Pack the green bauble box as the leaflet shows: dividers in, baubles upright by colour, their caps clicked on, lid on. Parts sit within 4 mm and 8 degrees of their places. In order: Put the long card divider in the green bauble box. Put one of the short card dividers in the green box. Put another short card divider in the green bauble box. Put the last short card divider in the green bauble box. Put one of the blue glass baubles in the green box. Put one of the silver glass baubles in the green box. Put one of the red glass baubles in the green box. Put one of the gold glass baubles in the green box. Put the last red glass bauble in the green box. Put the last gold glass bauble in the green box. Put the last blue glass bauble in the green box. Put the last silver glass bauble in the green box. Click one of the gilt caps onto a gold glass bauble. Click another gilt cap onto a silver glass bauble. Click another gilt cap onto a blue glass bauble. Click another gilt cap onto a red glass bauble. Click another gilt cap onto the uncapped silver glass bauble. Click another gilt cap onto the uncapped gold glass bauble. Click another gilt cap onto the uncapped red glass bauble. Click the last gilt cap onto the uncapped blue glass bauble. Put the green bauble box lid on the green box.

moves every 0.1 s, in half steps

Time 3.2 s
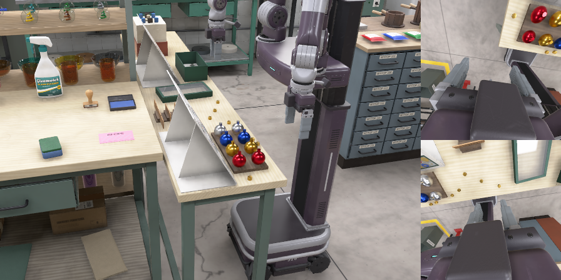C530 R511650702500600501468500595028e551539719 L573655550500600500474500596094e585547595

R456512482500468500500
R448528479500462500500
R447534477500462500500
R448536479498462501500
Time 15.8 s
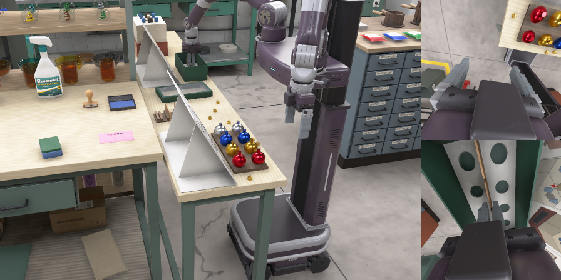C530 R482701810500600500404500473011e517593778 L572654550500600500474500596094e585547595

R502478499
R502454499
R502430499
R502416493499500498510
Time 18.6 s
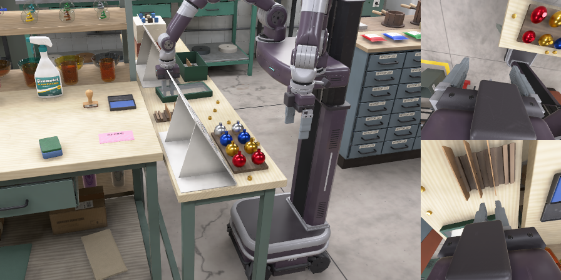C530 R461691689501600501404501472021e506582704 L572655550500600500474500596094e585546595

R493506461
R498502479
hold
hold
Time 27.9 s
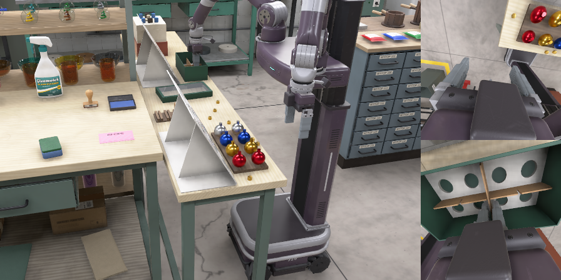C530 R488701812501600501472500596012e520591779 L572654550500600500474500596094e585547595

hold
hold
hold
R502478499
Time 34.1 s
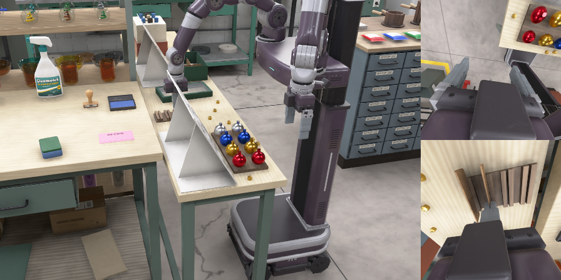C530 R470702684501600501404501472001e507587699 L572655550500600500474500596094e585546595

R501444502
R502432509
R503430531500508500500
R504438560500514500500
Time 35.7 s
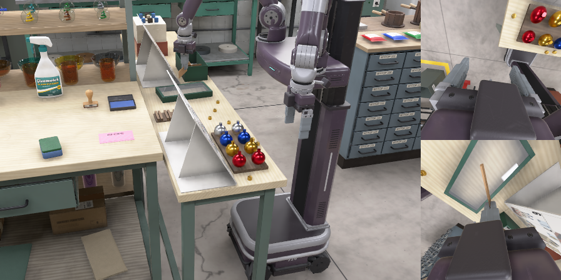C530 R477681753501600499405501530001e514566743 L572654550500600500474500596094e585547595

R509498613503528500500
R511498612503528500500
R509498613503528500500
R509498613503528500500
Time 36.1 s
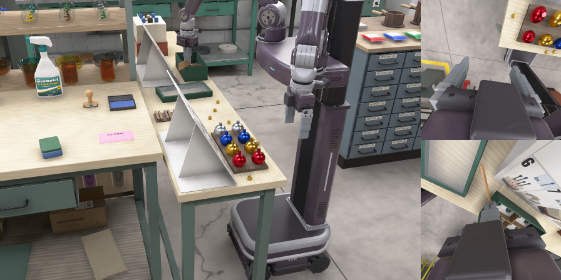C530 R479681776501600500413501549001e516569756 L572654550500600500474500596094e585547595

R509498613501528502500
R509500613501528502500
R508500611503528500500
R509498613503528500500
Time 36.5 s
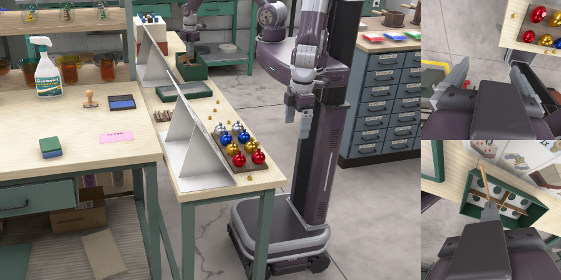C530 R481681799501600500424501565001e519574769 L572654550500600500474500596094e585547595

R509500610503530500500
R508500606503528500500
R507500589501524502500
R507498567501518502500
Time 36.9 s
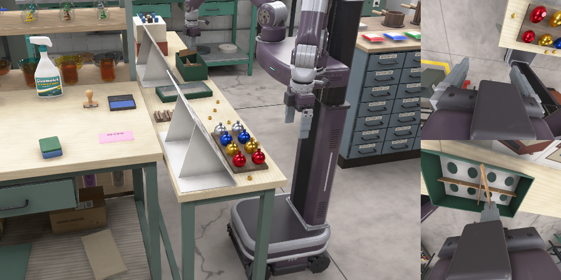C530 R483681821501600500439501579001e521584780 L572654550500600500474500596094e585547595

R505498543503512500500
R501498523503506500500
R501500510
hold
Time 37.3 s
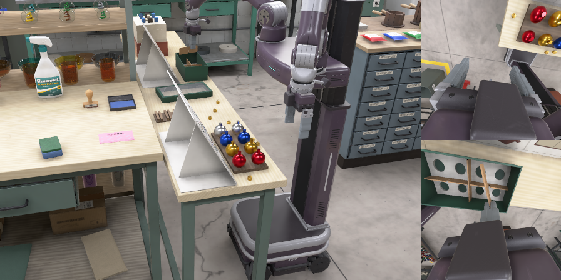C530 R483682827501600500443500582001e522587783 L572654550500600500474500596094e585547595

hold
hold
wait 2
R502496496
hold
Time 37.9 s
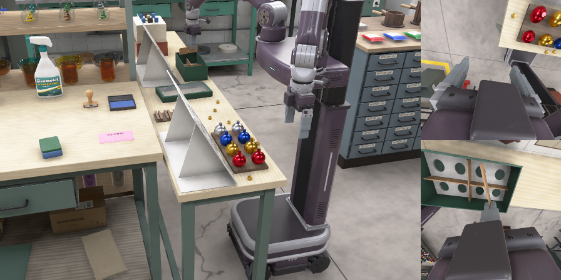C530 R483681827501600501443500582001e522587783 L572654550500600500474500596094e585547595

hold
hold
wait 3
R504516502500506500500
R504534502500514500500
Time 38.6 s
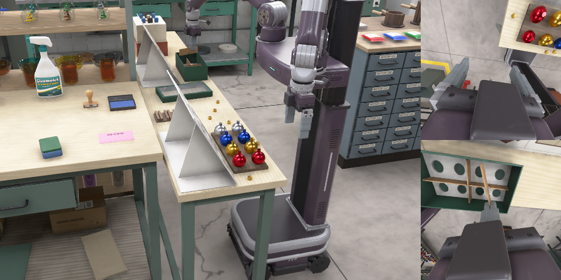C530 R483684827501600500446500584001e522588783 L573654550500600500474500596094e585547595

R504536499500524500500
R505528496500532500500
R505524493501536502500
R506526492501532502500
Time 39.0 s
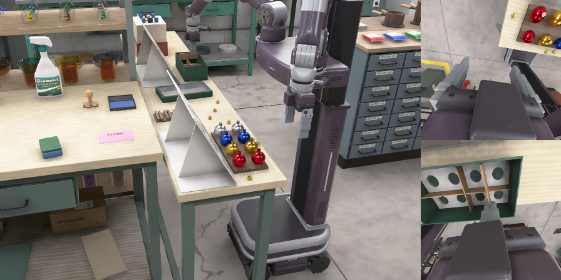C530 R484691826501600501467500594001e521592784 L572654550500600500474500596094e585547595

R505530493500520500500
R502536499
R501536502
R503534500
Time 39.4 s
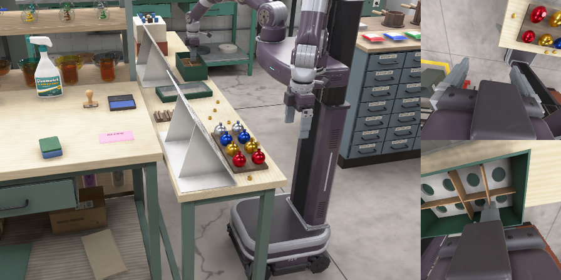C530 R484699826501600500473500596001e520598784 L572654550500600500474500596094e585547595

R502524499
R502514499
hold
hold
hold
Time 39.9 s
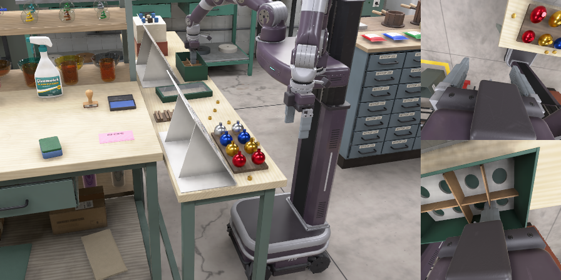C530 R484702826501600500473500596001e520601785 L572654550500600500474500596094e585547595

hold
R502496499500500500511
hold
hold
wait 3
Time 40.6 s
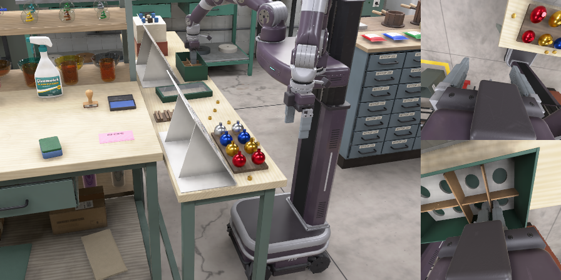C530 R484701826501600500473500596012e520601785 L572654550500600500474500596094e585547595

R500480500
R502458499
R502438499
R502430499
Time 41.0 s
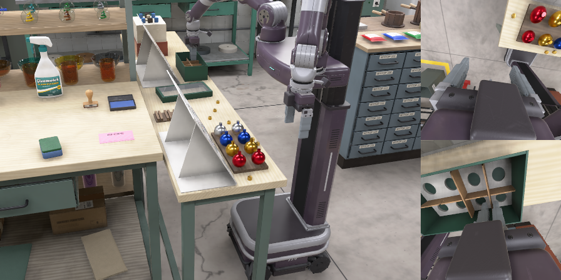C530 R484694826501600501473500596012e521595784 L572654550500600500474500596094e585547595

R502436499
R502452499
R503470500
R503482500
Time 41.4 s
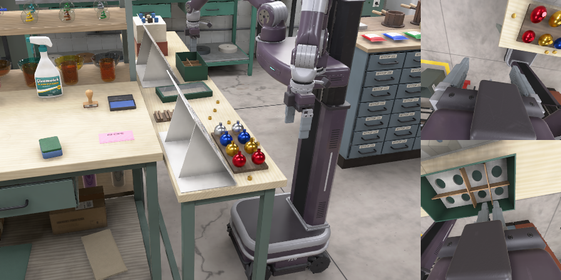C530 R484684826501600501473500596012e522587782 L573654550500600500474500596094e585547595

R502492499
hold
hold
hold
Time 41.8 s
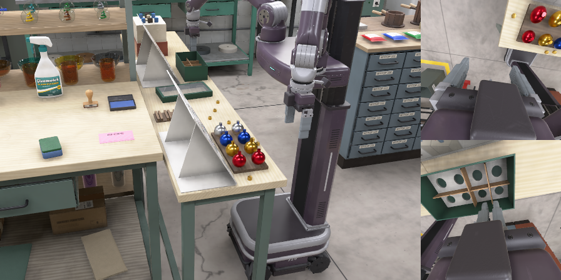C530 R484683825501600500473500596012e522587782 L572654550500600500474500596094e585547595

B500504501
B500515504
B500526506
R505490490501500502500 B500528506
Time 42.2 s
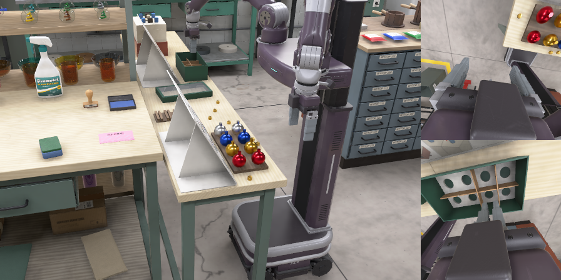C530 R484683817501600500471500596012e522586776 L576654543500600499473501596094e588547589

B500518504
hold
hold
hold
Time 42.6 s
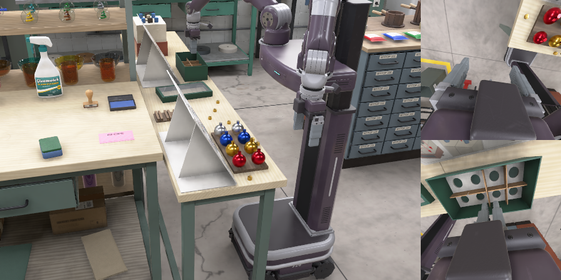C530 R484683814501600500471500596012e523587771 L577654540500600499472501596094e589546585

hold
hold
hold
hold
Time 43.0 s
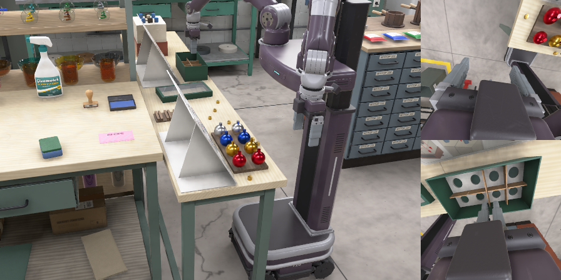C530 R485682813501600501471500596012e523586771 L578655539500600500472500596094e589547585

hold
R500480494500496500510
R501460476500492500500
R501468442500480500500
